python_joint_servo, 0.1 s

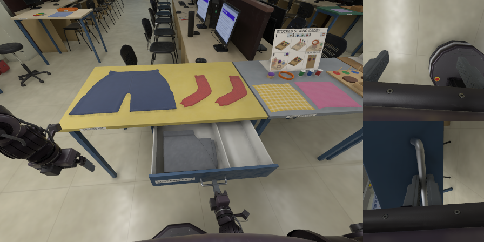R joints -6 41 -80 95 74 -10 127, 350 -184 38, 95 0 -30, -30 0 -95, 10. L joints 97 85 -99 123 -83 -4 127, 379 361 246, 9 -1 -100, 0 -100 1, 110. Torso joints 694. Base. Head -5 48. Camera 134 -6 748, 66 -6 -75, -9 -100 0
right.servo_j([-0.107, 0.715, -1.404, 1.654, 1.287, -0.175, 2.215])
right.gripper.move(0.010)
left.servo_j([1.688, 1.491, -1.727, 2.142, -1.456, -0.066, 2.216])
left.gripper.move(0.110)
torso.move(0.694)
base.move(0.000, 0.000, 0.000)
head.move(-0.086, 0.838)

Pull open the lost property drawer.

right.servo_j([-0.162, 0.718, -1.383, 1.672, 1.298, -0.139, 2.203])
right.gripper.move(0.000)
left.servo_j([1.688, 1.493, -1.726, 2.145, -1.456, -0.066, 2.217])
